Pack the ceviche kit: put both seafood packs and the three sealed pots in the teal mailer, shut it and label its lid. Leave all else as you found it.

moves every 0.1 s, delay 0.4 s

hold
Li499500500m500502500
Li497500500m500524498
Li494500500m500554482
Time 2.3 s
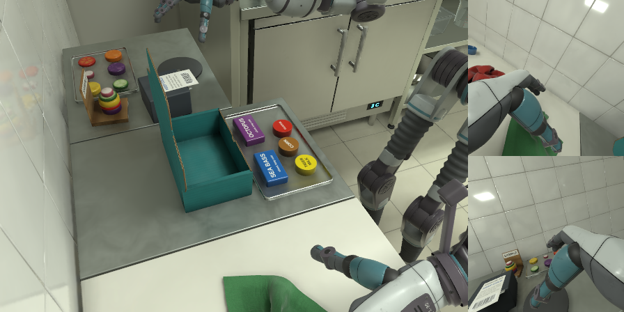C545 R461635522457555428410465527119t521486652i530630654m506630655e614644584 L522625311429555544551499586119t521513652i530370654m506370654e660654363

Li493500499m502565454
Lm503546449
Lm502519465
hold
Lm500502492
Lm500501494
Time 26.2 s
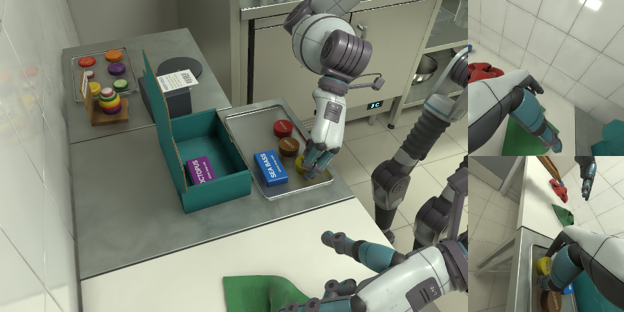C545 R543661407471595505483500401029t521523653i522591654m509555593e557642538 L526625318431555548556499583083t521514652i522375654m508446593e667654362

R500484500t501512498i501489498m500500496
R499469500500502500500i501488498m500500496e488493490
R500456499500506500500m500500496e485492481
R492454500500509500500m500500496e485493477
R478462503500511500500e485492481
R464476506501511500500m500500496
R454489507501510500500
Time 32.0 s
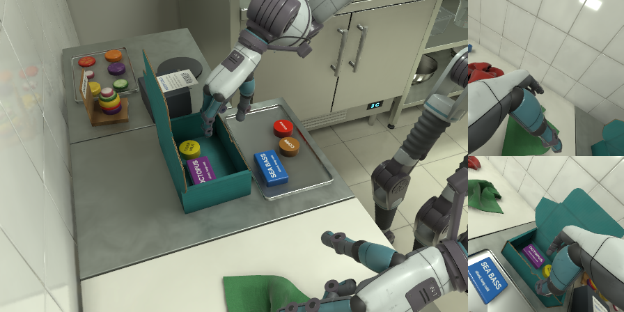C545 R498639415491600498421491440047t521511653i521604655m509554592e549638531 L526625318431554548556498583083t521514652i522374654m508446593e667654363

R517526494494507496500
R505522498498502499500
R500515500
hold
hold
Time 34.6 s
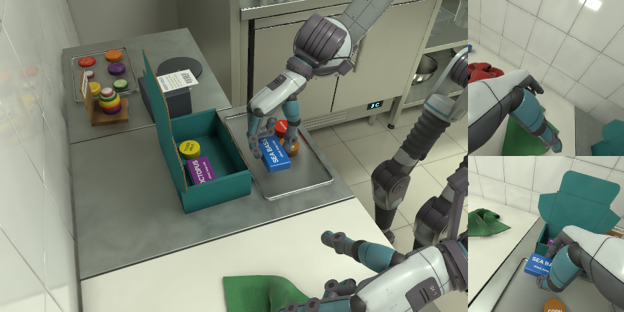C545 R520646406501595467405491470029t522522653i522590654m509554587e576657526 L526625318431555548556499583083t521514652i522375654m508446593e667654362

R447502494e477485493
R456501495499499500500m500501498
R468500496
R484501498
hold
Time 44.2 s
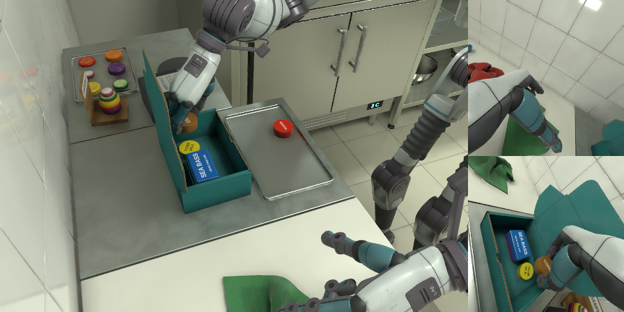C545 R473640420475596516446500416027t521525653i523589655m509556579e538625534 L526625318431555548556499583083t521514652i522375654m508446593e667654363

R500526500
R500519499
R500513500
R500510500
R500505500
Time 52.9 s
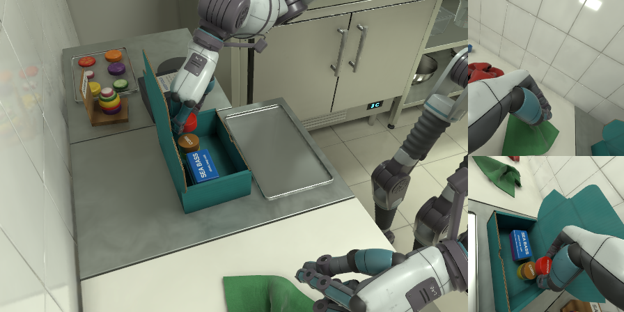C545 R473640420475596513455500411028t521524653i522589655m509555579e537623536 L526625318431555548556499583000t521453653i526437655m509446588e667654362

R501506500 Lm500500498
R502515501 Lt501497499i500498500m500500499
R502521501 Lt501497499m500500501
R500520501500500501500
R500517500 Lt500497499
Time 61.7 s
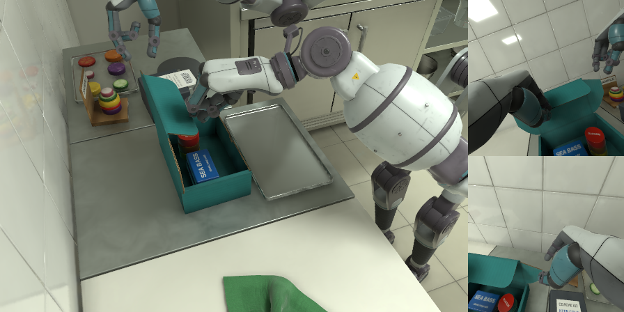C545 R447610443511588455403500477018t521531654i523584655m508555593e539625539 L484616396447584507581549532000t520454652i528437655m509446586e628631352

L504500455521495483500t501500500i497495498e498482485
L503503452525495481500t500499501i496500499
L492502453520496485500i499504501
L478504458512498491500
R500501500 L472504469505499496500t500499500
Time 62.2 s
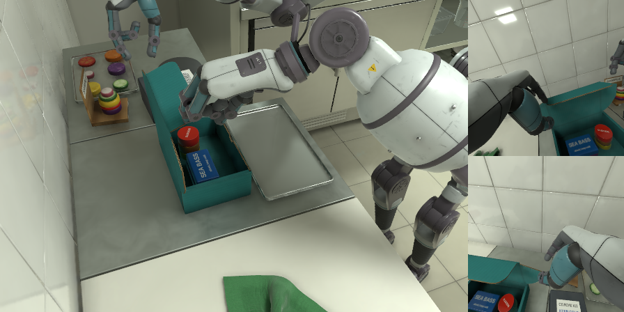C545 R447610443511588455403500477018t521531654i523584655m508555593e539624539 L489609381463590520587527541022t521471652i524410654m509446593e627621343

L475503479
L485502489i500501500
L494500496t500499500
hold
hold
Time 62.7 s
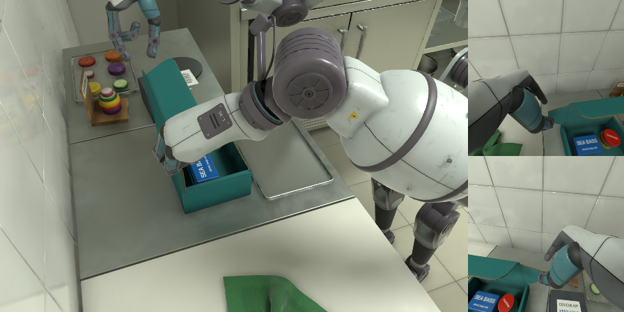C545 R447610443511589455403500477018t521531654i523584655m508555593e539625539 L481610361479588543588498548020t521470653i523413655m509446593e621612340

hold
hold
hold
L500501500
hold
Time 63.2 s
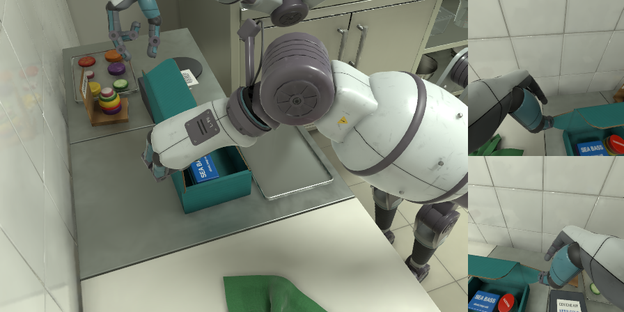C545 R447610443511589455403500477018t521531654i523584655m508555593e539625539 L479610359478588542587499549019t521469653i523414655m509446593e618610341

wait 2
R500506497500501499500t500504500i500497500 L499506504t500498500i500501500
R501512494t500506500i501495500 L499512507t500495500i500503500
R502516492t500506500i501495500 L499516509500499500500
R501514492t500505500i501495500 L499514507t500496500i500504500
R501511494500501499500t500505500i500495500 L499511506t500496500i500504500
R501509496t500505500i500495500 L499509504500499500500t500496500
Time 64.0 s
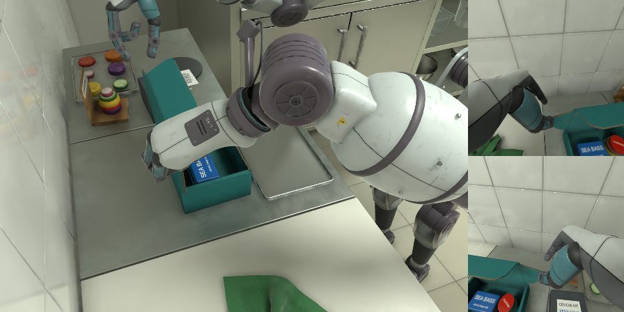C545 R447611443511588455403501478017t522532654i523584655m508555593e539625539 L478611359478588542587499549018t521468653i523414655m509446593e618611341

R502507496500501500500t499505500i500495500 L498507504500498500500t500496500i500504500
R502507496500502500500t500505500i501495500 L498507504t500496500i501504500
R501507496t500505500i501495500 L498507503500499500500t500496500
R500507497500501500500t500505500i501495500 L499507502500498500500t500496500i501504500
R500504498t500506500i501495500 L499505502t500496500
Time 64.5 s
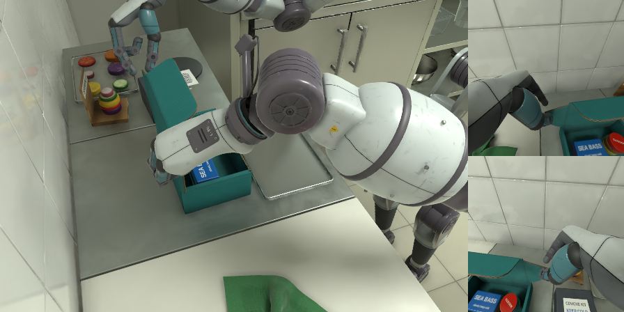C545 R448618439512588455402502479004t522541654i524576655m508555593e541628537 L478618363478588541587499550008t521461653i523420655m509446593e619615344

Rt500502499i500497500 Lt500496500i500504500
R500500500t501509497i501492497m500500498 Lt500495500i500504500
Rt502517493i503483493m500499496 Lt500495500i500504500
Rt503523491i504478490 Lt500501500i501505500
Rm500500496 Li501505500
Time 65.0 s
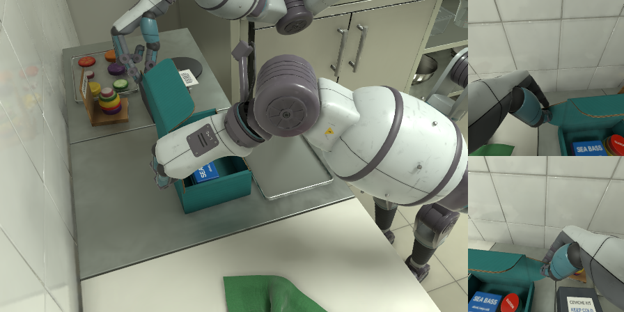C545 R449621438511588454402502481000t521548654i525569655m508555593e542629536 L477622364476588541585499552000t522456653i524425655m509446593e619617345

Ri503478490m500500496 Li501505500
Rm500500496 Lt501490497i501507497m500500498
Rm500500496 Lt502480494i502514494m500501496
Lt503474490i503520490
R501499500m501500496 L501499500t503477491m500500496
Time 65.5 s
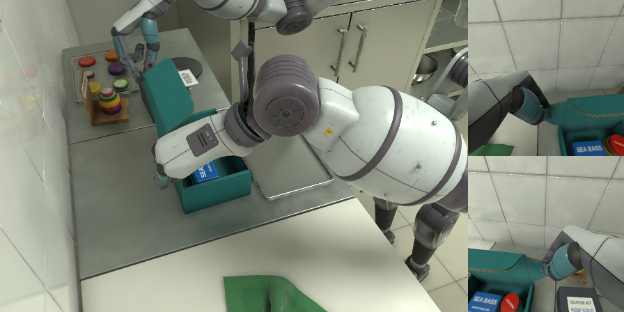C545 R449621438511588454402502481000t522550653i526567655m508554588e542629536 L477622364476588541585499552000t521454654i525432655m509446593e619617345

R501498500 Li504521491m500500496
R501499500m500500497 L501499499m500500496
Rt501522491m500501497 Lm500500496
hold
Lt503479492m500500496
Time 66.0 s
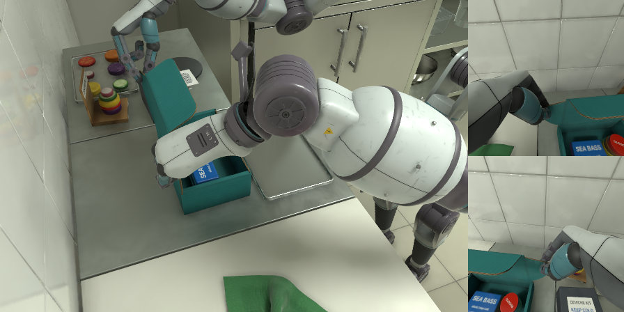C545 R449621438511588454402502481000t524550653i531566655m509554582e542629536 L477622365476588541585499552000t521450653i525433654m509446588e619617345

R500500500500505500500 L500500500500496499500
R501500501500513499500 L501500500501487499500m500499497e500503503
R503500502500520498500t502522491i498478490m500501500 L503501501502479499500
R505500502500525497500 L505501502502475498500
R506500502500527497500 L506500502502473497500m500499498
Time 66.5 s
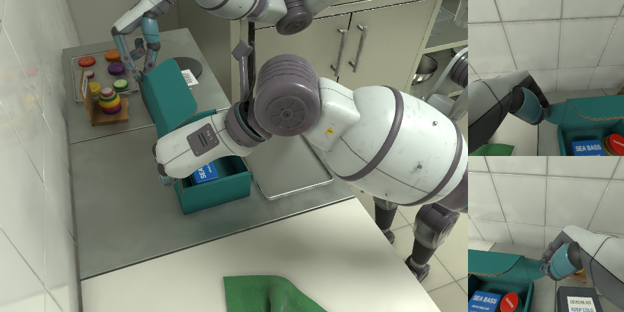C545 R449621437511588454402502481000t524550653i531566655m509555579e542629536 L477621364476588541585499552000t521450653i526433654m509446583e619617345

R506499502500528497500 L506500502502472498500
R507500503500528497500t505522491 L507501503502472498500e489506517
R508500503500527497500 L508501504502473498500t505478492e488501514
R509500502500524498500 L508500504502476499500e490495506
R509500502499520499500 L508500504502480500500e493495503
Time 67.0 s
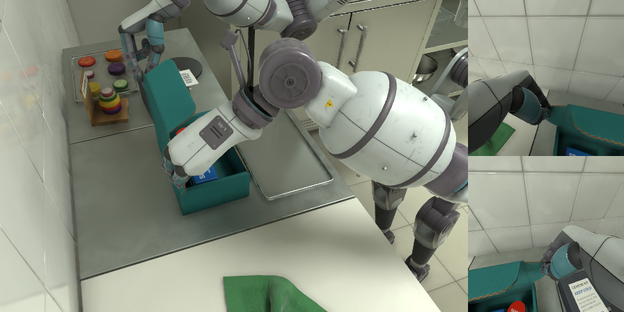C545 R450621438497588452402506518000t522550653i529566655m509556579e545634530 L478622365465588533560494580000t520450653i526434654m509445579e617621351

R510500501497516500500t508522491 L509501506502484502500e496502506
R513500501496513502500 L510501509502487503500t509478492
R516501499495510502500 L511501512503490504500
R518500495493509501500t510521492 L510500516505491506500
R518501490491508500500 L507501519506493507500
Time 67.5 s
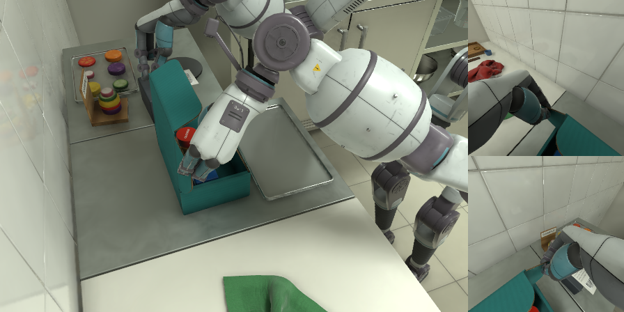C545 R454621438479587456420511559000t520550652i529566655m509556579e548639518 L482622367453587518519490598000t518450653i526434654m509444578e613622357

R517502487491506500500 L504502521506494506500
R514502487492504500500t511518493 L501502518505496505500
R509502489495502500500 L498501514504498504500
R505501492497500501500 L498501510502500503500
hold
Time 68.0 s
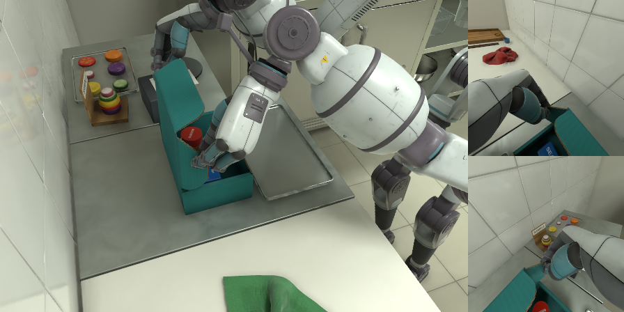C545 R461621438467581451434517573000t520553651i529567655m509556579e555645513 L486622373442580514501483599000t519448652i526433655m509444578e615629363

Rt512518493
hold
hold
hold
Rt513518493i500476489
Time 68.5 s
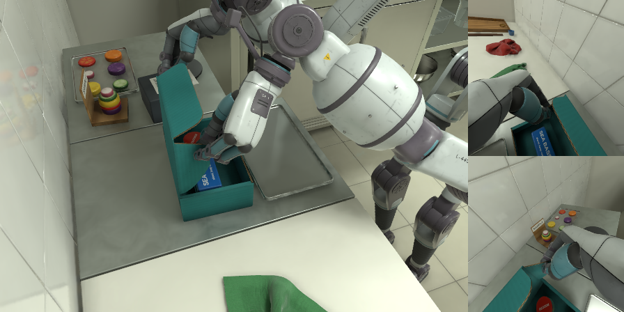C545 R465621434463576446437522575000t520553652i529567655m509556579e560649509 L487622377436576514496479598000t523451653i525431655m509444578e615632367

R503500495t511514495i499480491 Lt503481493i502519492
R506500493t510512496i499483493 L498500505t503484494i502517494
R509501492t510512496i501486494 Lt503485495i502514495e500499498
R509501491t510511496i502488495 Lt503487495i502513495
R509501491t510510497i502488496 L498501504
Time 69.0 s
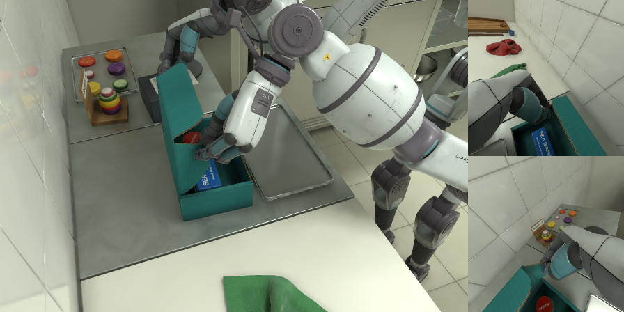C545 R465621434463576446437522575000t520553652i528567655m509556579e560649509 L487622377436576514495479598000t523451653i525431655m509444578e615632367

R508501490t509510497i502488496 Lt502488496i502512496
R507501490t507510497i502489496 Lt502488496
R506501489 L498501504501502500500t502489496i502511496
R506501489 L498501504
R505501488t504510497 L498501504
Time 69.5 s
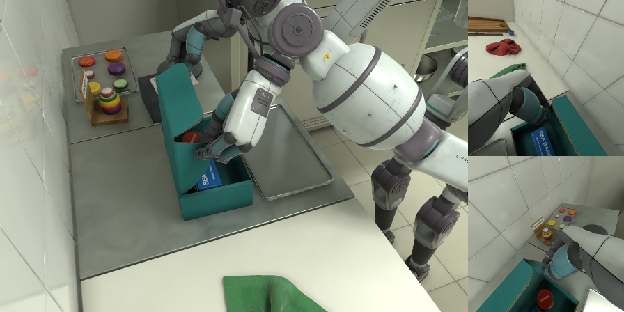C545 R469621431463576446437522574000t522550653i525568655m509556579e562650507 L487622378436576514496479598000t522452653i524431655m509444578e615632367

R504501487e498499495 L498500504
R504501487t502511496 Lt501489497i502511497
R502501489t500511496
Ri502487496
R501502494t498512496 L498501503
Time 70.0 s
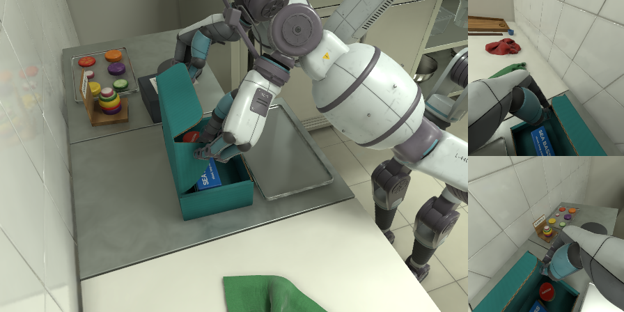C545 R472621427463576446437522575000t525548654i525570655m509556579e562650504 L486622379436576514496478598000t523452653i525431655m509444578e615632367

hold
hold
hold
R505506498498498503500t496511497 L502505504500502504500
R511510499497498507500 L508509505498502508500t499490496
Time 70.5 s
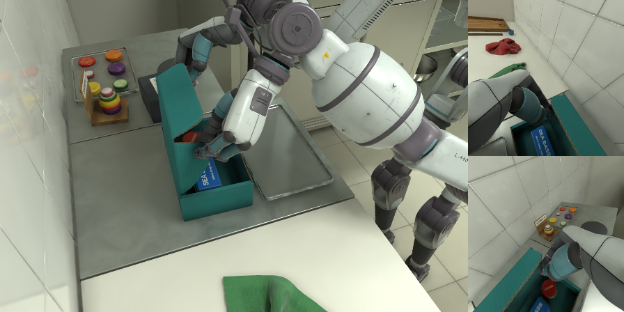C545 R472621424462576447438522575000t527547654i524571655m509556579e562649502 L486622379436576514496478598000t523452654i525430655m509444578e615632367

R516514500497497510500 L513512506497502511500
R516515500496498512500 L513514508497502513500e533521496
R516518500495498513500 L513516507496502514500e536520496
R516519500495498514500 L512517507496502514500e537520498
R515521500496498514500t496512496i502486496 L512519507496502514500e537520500
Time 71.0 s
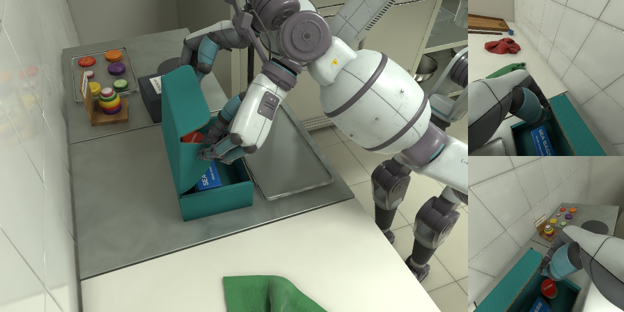C545 R475623425457572445436519575000t526546654i524571655m509556579e565652505 L489624379431571512498480598000t522452653i525430655m509444578e619635367

R513522500496498514500 L511520506496501514500e537518501
R511523503495498514500 L510521503496501514500e536516501
R509523505495498514500 L510521500496502514500e536514500
R508525506496498513500 L510522499496502514500e535513501
R506523506496498513500 L508521498496502514500e531511502
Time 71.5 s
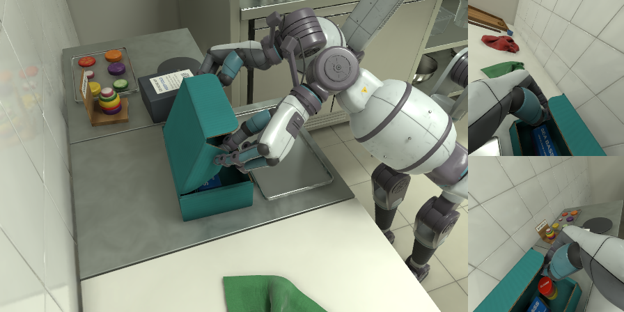C545 R483629427440554441433507574000t524546654i524571656m509556579e582660520 L496631382415552508502488599000t522453653i525431655m509444578e637646365

R504518504497498509500 L505516499496502510500
R502513501499498505500 L502511500498501506500
R500506499
hold
R500503499500499500500
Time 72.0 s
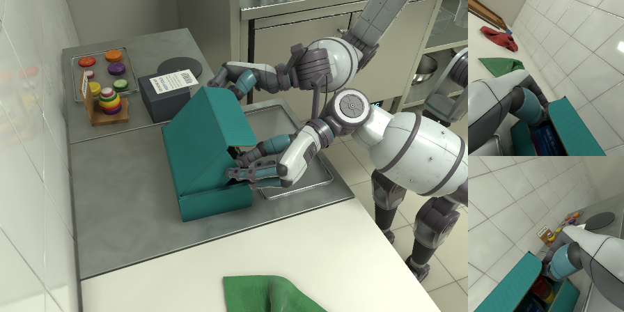C545 R487638431430533437432495573000t522547654i524569655m509556579e598663535 L501640380405530506505496600000t521452653i525432655m509444578e655653366

hold
hold
Rt499511496i502489496 L499501501t502492498i501507498
Rt499509497i502490497 L500500501500500500500t500497499i500502499
Rt499508497i502491497 Lt500501500i500499500
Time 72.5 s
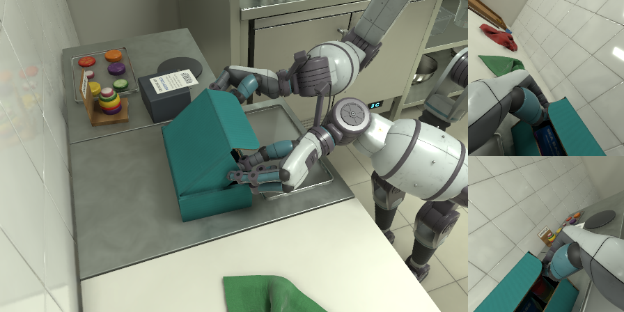C545 R487640432429530436432493573000t522547654i524569655m509556579e601664538 L502641380404526506505497600000t521452653i525432655m509444578e658654367

R500503499i501492498 L500500501500500500500
Rt499507498i501493498 L501500501t500501500
Rt498507498m500499501 L502499502t500501500i500500499
Rm500499502 L510497505t500503500i500498500
Ri501494498 L520494507t500507500i499494499m500500502e514501496
Rm500500502 L527490506497504497500t501510500i498490499m500500506
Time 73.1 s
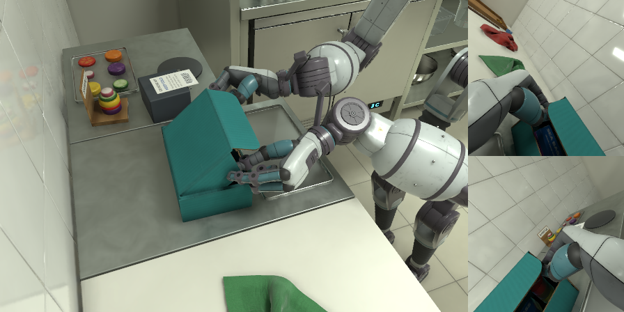C545 R487640432429530436432493573000t522546654i525568655m509556579e601664538 L502641381403526505505497600000t520453653i525430655m509444578e658655367

L529485501494509493500t501511500i498487499m500501510
L529481495491516487500t501511500i498488500m500501506e524471447
Rt499507498m500500501 L526477492487522483500t500511500i498490500m500500503e520453429
L515473493486525481500t500511500i498491500m500500503e506441427
L503472497486526479500t500512500i499491500e489439437
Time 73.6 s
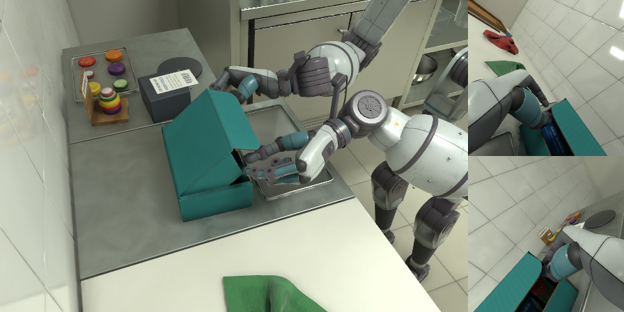C545 R487640432429530436432493573000t522546654i525568655m509555581e601664538 L511637383405529508509500600009t521462653i524421654m509445582e664655365

L490468500485526479500i499493500m500500505e475450457
L482468503485526479500e464464477
L478470506486525480500t500502500i500498500e454473490
L475476509486525481500e447467491
L469487516486525480500e439460494
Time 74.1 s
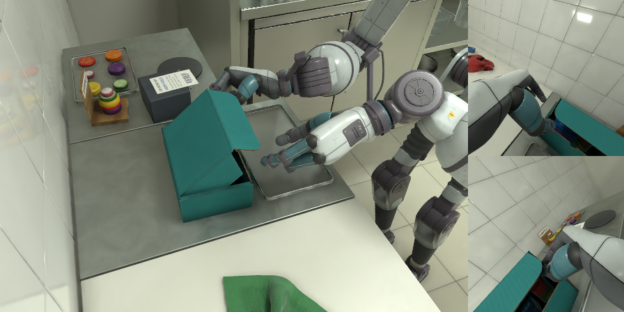C545 R487640431429530436432493573000t522546654i525569655m509555582e601664538 L520626382428562531549513586034t521479653i521405654m509445590e669632334

L464496523485525480500e433457502
L463505527486523482500e435463511
L467510526488520485500e443471516
L479514520493512490500e464486515
L490516514497505496500e485499511
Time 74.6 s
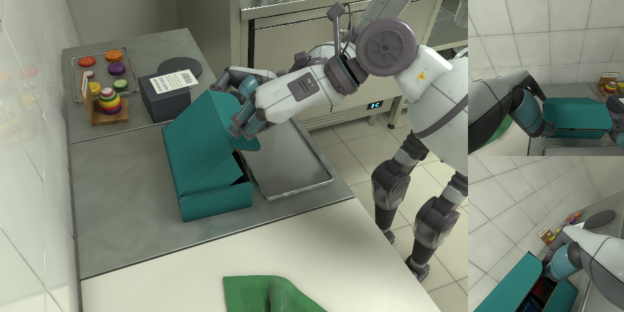C545 R487640431429530436432493573000t522546654i525569655m509555582e601664538 L507617389477592533588505547039t521482653i521402654m509445593e636609328

L497512506e497505505
L500505502e501504501
L500501500
hold
hold
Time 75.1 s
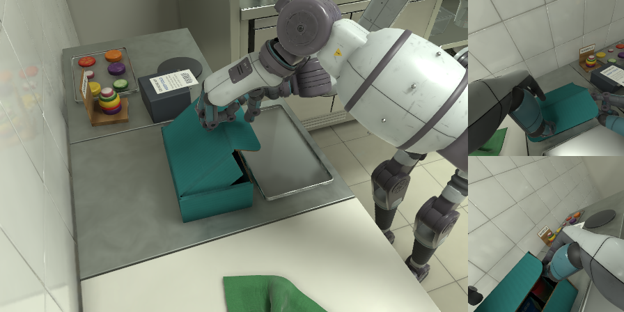C545 R487640431429530436431493573000t522546654i525568655m509555582e601664538 L498624398498597524596495528039t521482653i521402654m509445593e620602334

hold
R500500499t499504499i500497499 L502505499500499503500
R501499499500500499500t500501500i500499500 L504509499499499505500
Rt500499500i500501500 L506510500498500506500
R501499500500500500500e498499501 L504506500498500506500
R501499500t500499500i500501500e498499502
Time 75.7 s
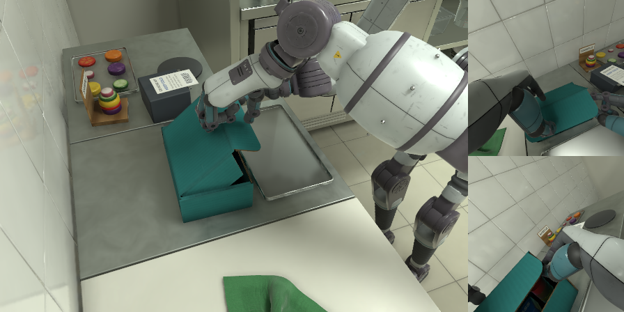C545 R487640431429530436431493572000t522546654i525568655m509555582e601664538 L498624398497597524596496529039t521482653i521402654m509445593e620603334

R503498500t500499500e500500501 L501503500
R510496502t500495500i500504500e505500503
R517494505t500493500i499508499m500499505e510500507 Li500501501
R522491510502499501500t500491499i498512498m500500507e511499514
R522491517505498503500t500491499i498511499m500500507e509495524
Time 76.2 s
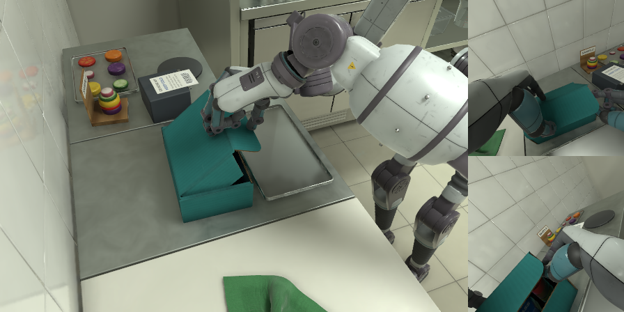C545 R488640431429531436432494573000t521544654i525571656m509555582e601664538 L500627398488597522595505529039t521482653i521401654m509445593e625607333

R516491528512496505500t500490499i498510500m500499504e501486543
R510490537517495507500t500493500m499500503e493476557
R505492534516495507500m499500502
R504495525512496505500i500501500m500500502
R502497512506498503500 Li500501499
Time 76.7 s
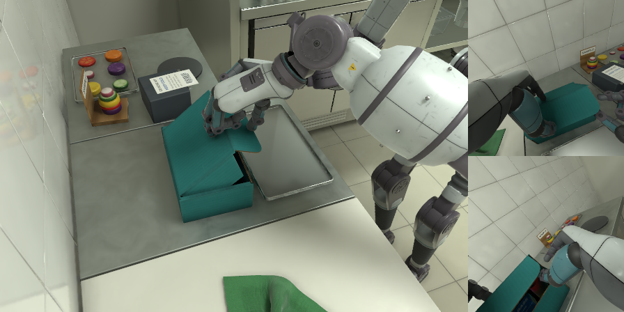C545 R497636436430532436431490571013t521535653i523583654m509555589e605663544 L500628398488597522595505529039t521483653i521401655m509445593e625607333

hold
hold
R500501500500500500500
L500500500500500501500t500498500
L500501499499500503500t500495500i500500501
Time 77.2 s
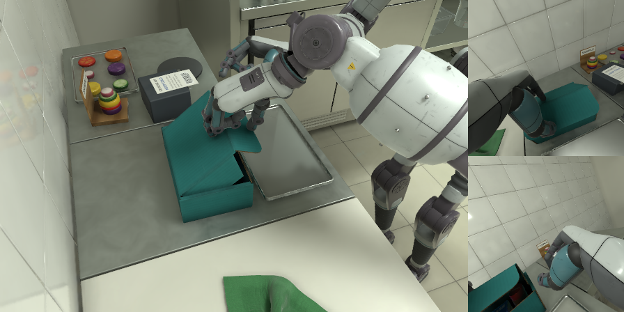C545 R500633450431540440428467561023t521528653i522588655m509554593e603653567 L500628398489597522595505529039t521483653i521401655m509445593e625607333

L500503498498501507500t500492500
L501506498496501514500t500489500
L501509499494500520500t501495499i501508499
L502510500493499525500t502483496i503522496m500500497e533531503
L502510500492499527500t501480495i503526495m500501496
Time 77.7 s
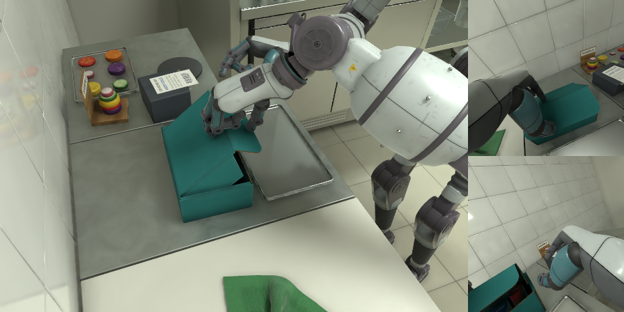C545 R500633450431539440428467561023t521528653i522588655m509554593e603653567 L500628398487597521595507529037t521481653i521401654m509445593e626608333

L502510501492500525500t501487498i502515498m500500496
L500509500493500523500t499494500i500505500m500500496
R499500500 L499508500493500522500t499499501i500499501m500500497
L499509500494500520500t499502501i500498501e527537527
L499506500496500513500m500500501e517524519
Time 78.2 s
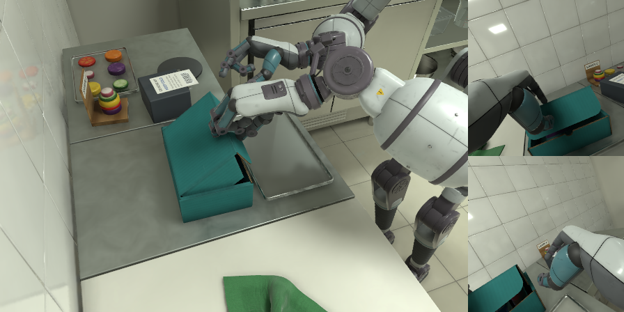C545 R500633450431540439428467561023t521528653i522588655m509554593e603653567 L499631397453587511586543526013t523465651i523417653m509446590e640620334

Li500501500m500500501e507510509
Lt500499501i500503500
Lt500497500i500504500m500500498
L499503500500500501500t500498500i500503500m500500496
L501506500499499504500
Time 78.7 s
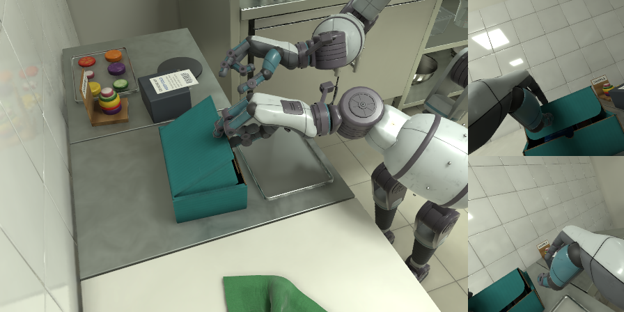C545 R500633450431539440428467561023t521528653i522588655m509554593e603653567 L498633397426567503566572520011t522463652i523418654m509446586e654637344

L503510500498499507500t499500500i500501500m500500499
L504513501498500509500m500500501
L504513501498500508500t500501501i500501500m500500503e517522523
L503510500498500505500i500501500m500500504e511514515
Li500500499e505506507
